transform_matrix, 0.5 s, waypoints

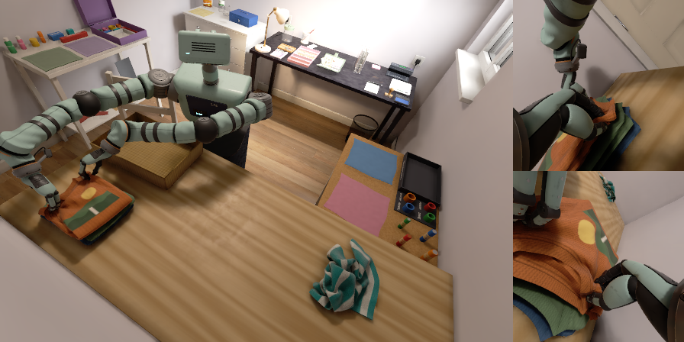R 718 -302 63, 26 -7 -96, 32 95 2, 3, tips 15 32 104, 18 50 106, 4 45 104. L 571 -277 57, 33 -17 -93, -82 43 -37, 3, tips 11 -35 103, 18 -49 105, 4 -51 105. Base. Camera 1002 347 794, -66 -6 -75, -23 97 12
right matrix: -0.909 0.324 0.262 0.718 0.318 0.946 -0.067 -0.302 -0.269 0.023 -0.963 0.063; gripper: 0.003; thumb: 0.015 0.032 0.104; index: 0.018 0.050 0.106; middle: 0.004 0.045 0.104
left matrix: -0.464 -0.823 0.327 0.571 -0.886 0.431 -0.174 -0.277 0.002 -0.370 -0.929 0.057; gripper: 0.003; thumb: 0.011 -0.035 0.103; index: 0.018 -0.049 0.105; middle: 0.004 -0.051 0.105
base: 0.000 0.000 0.000

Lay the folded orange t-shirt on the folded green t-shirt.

right matrix: -0.912 0.322 0.254 0.716 0.314 0.947 -0.074 -0.309 -0.265 0.012 -0.964 0.055; gripper: 0.019; thumb: 0.012 0.023 0.104; index: 0.018 0.053 0.104; middle: 0.004 0.056 0.106
left matrix: -0.454 -0.839 0.299 0.569 -0.891 0.427 -0.153 -0.276 0.001 -0.336 -0.942 0.055; gripper: 0.014; thumb: 0.013 -0.026 0.104; index: 0.018 -0.053 0.105; middle: 0.004 -0.053 0.105
